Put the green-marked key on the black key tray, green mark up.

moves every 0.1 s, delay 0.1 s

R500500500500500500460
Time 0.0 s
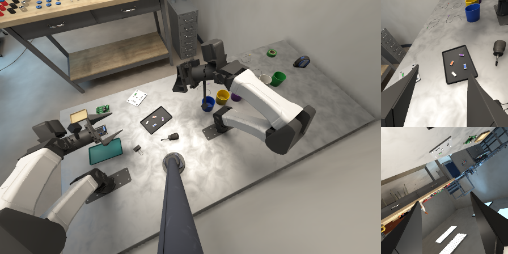C566 R486616352415546526455463419075 L426616310570533563551540423075

R492499503501500499460
R481498507502500498468
R466497511503500497500
R454497514504500495500
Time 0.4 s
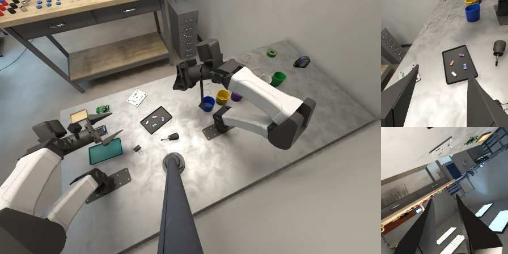C566 R480617353417550526454466418034 L426616310570533563550540423075

R448501515505500494500
R444506516505500493500
R444510517505499492500
R444510518505499492500
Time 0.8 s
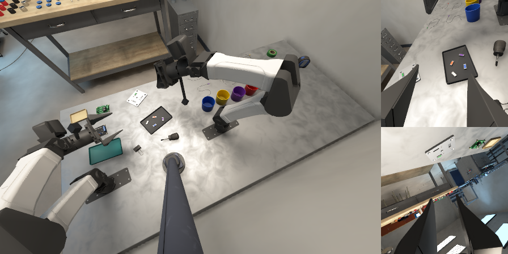C566 R463620358422557527452475416034 L426616310570533563551540423075

R445512518505499492500
R445516517505498492500
R446519517505498492500
R447521518505498491500
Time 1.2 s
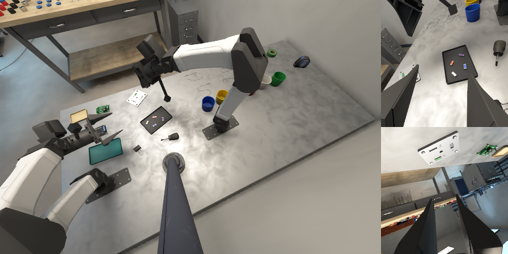C566 R443626364430565529451485414034 L426616310570533563551540423075

R451524517505498491500
R458528513504498491500
R468532508503498491500
R476532505503498491500
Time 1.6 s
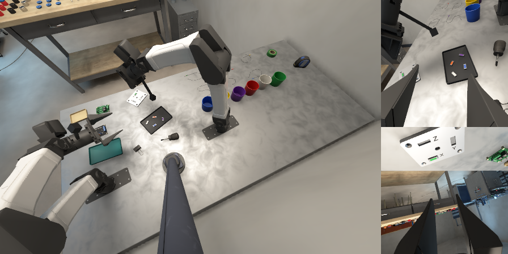C566 R425634371436570531452494413034 L426616310570533563551540423075

R482527504503498493500
R485520503
R490512502502499498500
R494507502
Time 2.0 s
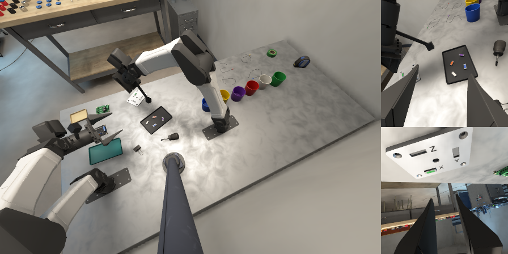C566 R419643372440574531453500412034 L426616310570533563551540423075

hold
R495501501
hold
R497503505501499499500
R501507510500498497500
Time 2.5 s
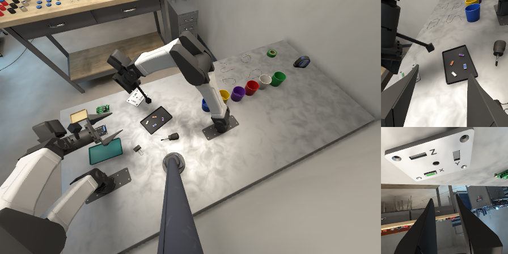C566 R419644372441574532453500412034 L426616310570533563551540423075

R502513510500497496500
R501519511500497495500
R500522510500498496500
R499521507
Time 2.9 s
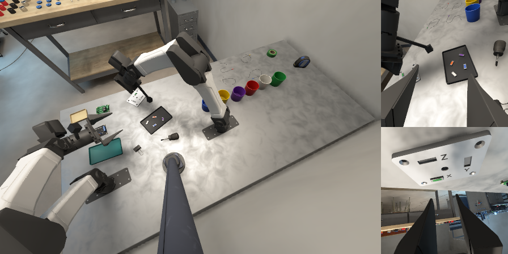C566 R419649376443577530456503410034 L426616310570533563551540423075

R500520504500499499500
R501521501500499499500
R503521500
R503518500499499498500
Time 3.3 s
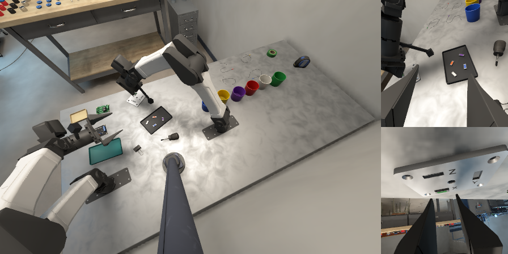C566 R419654377444577530456504410034 L426616310570533563551540423075

hold
hold
R503511500499499499481
hold
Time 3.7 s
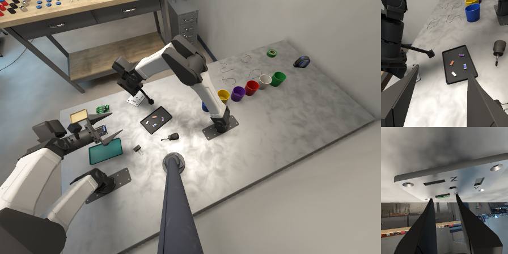C566 R419655377444577530456504410034 L426616310570533563551540423075

hold
R504511500499499497493
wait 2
R503500500500500500500
R502489500501500501500
R503477499500498502500
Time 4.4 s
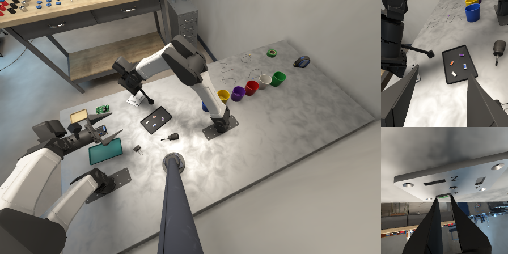C566 R418655377443577530457503410019 L426616310570533563551540423075

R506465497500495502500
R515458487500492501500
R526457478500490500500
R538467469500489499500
